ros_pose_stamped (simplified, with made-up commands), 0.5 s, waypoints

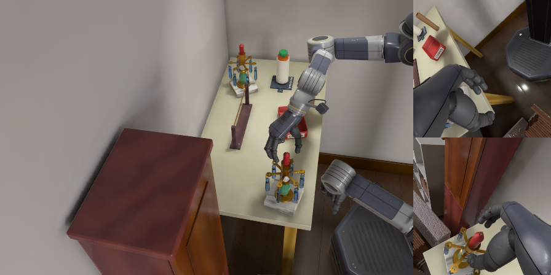R 537 37 252, -9 28 -96, 95 30 0, 60, tips 15 9 124, 23 84 126, 6 84 125, -10 40 66, -22 39 59. L 404 169 142, 8 19 -98, 37 91 21, 40, tips 15 -19 124, 23 -74 125, 6 -74 125, -10 -40 66, -21 -39 60. Base. Camera 724 829 1215, 5 -68 -73, -99 5 -11
right_pose: {position: {x: 0.5367, y: 0.0374, z: 0.2517}, orientation: {x: -0.586, y: -0.796, z: -0.089, w: 0.119}}
right_gripper: {position: 0.0601}
right_thumb: {thumb_x: 0.0151, thumb_y: 0.0092, thumb_z: 0.1241}
right_index: {index_x: 0.0234, index_y: 0.0842, index_z: 0.1255}
right_middle: {middle_x: 0.0059, middle_y: 0.0843, middle_z: 0.1250}
right_ring: {ring_x: -0.0098, ring_y: 0.0400, ring_z: 0.0659}
right_little: {little_x: -0.0216, little_y: 0.0390, little_z: 0.0595}
left_pose: {position: {x: 0.4038, y: 0.1694, z: 0.1419}, orientation: {x: 0.191, y: 0.976, z: 0.103, w: 0.022}}
left_gripper: {position: 0.0403}
left_thumb: {thumb_x: 0.0147, thumb_y: -0.0187, thumb_z: 0.1243}
left_index: {index_x: 0.0235, index_y: -0.0742, index_z: 0.1251}
left_middle: {middle_x: 0.0058, middle_y: -0.0740, middle_z: 0.1250}
left_ring: {ring_x: -0.0097, ring_y: -0.0402, ring_z: 0.0660}
left_little: {little_x: -0.0210, little_y: -0.0388, little_z: 0.0597}
base: {forward: 0.0000, left: 0.0000, turn_left: 0.000}

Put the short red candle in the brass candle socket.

right_pose: {position: {x: 0.5672, y: -0.0170, z: 0.3030}, orientation: {x: -0.586, y: -0.796, z: -0.089, w: 0.120}}
right_gripper: {position: 0.0596}
right_thumb: {thumb_x: 0.0152, thumb_y: 0.0093, thumb_z: 0.1241}
right_index: {index_x: 0.0233, index_y: 0.0842, index_z: 0.1256}
right_middle: {middle_x: 0.0059, middle_y: 0.0838, middle_z: 0.1250}
right_ring: {ring_x: -0.0098, ring_y: 0.0399, ring_z: 0.0658}
right_little: {little_x: -0.0216, little_y: 0.0388, little_z: 0.0595}
left_pose: {position: {x: 0.4037, y: 0.1693, z: 0.1419}, orientation: {x: 0.191, y: 0.976, z: 0.103, w: 0.022}}
left_gripper: {position: 0.0405}
left_thumb: {thumb_x: 0.0147, thumb_y: -0.0184, thumb_z: 0.1243}
left_index: {index_x: 0.0235, index_y: -0.0748, index_z: 0.1252}
left_ring: {ring_x: -0.0098, ring_y: -0.0402, ring_z: 0.0660}
left_little: {little_x: -0.0208, little_y: -0.0388, little_z: 0.0597}
